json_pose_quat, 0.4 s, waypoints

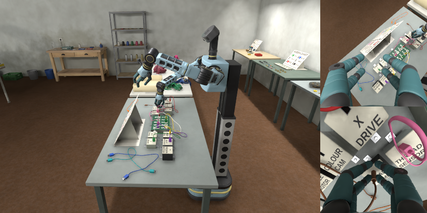R 485 -208 71, 8 -8 -99, 71 70 0, 3, tips 19 -9 131, 19 10 131, -19 12 132, -19 -11 131. L 572 364 503, 39 -40 -83, -71 -71 0, 40, tips 19 28 131, 19 -28 131, -19 -28 131, -19 28 131. Base. Camera 394 1538 888, 4 -90 -43, -100 -4 -2
{"right": {"position": [0.485, -0.208, 0.071], "rotation": [0.055, 0.385, 0.921, -0.023], "gripper": 0.003, "thumb": [0.019, -0.009, 0.131], "index": [0.019, 0.010, 0.131], "middle": [-0.019, 0.012, 0.132], "ring": [-0.019, -0.011, 0.131]}, "left": {"position": [0.572, 0.364, 0.503], "rotation": [0.114, 0.883, -0.367, 0.271], "gripper": 0.040, "thumb": [0.019, 0.028, 0.131], "index": [0.019, -0.028, 0.131], "middle": [-0.019, -0.028, 0.131], "ring": [-0.019, 0.028, 0.131]}, "base": [0.000, 0.000, 0.000]}

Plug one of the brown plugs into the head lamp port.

{"right": {"position": [0.483, -0.207, 0.058], "rotation": [0.049, 0.385, 0.921, -0.022], "middle": [-0.019, -0.025, 0.107], "ring": [-0.019, 0.025, 0.107]}, "left": {"rotation": [0.113, 0.883, -0.367, 0.270], "gripper": 0.039, "middle": [-0.019, -0.027, 0.131]}}
